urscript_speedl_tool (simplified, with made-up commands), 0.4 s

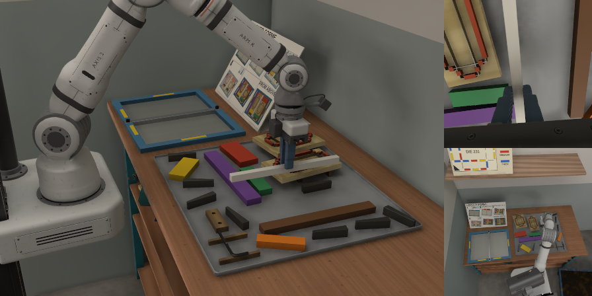R 154 589 1151, -1 100 0, 33 0 -94, 14. Base. Camera 692, 0 43 90, 100 1 0

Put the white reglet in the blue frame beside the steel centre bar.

speedl(in_tool([-0.050, -0.227, -0.013, 0.01, -0.01, -0.02]), a=5)
rq_move(234)
set_base([0.000, 0.000, 0.000])
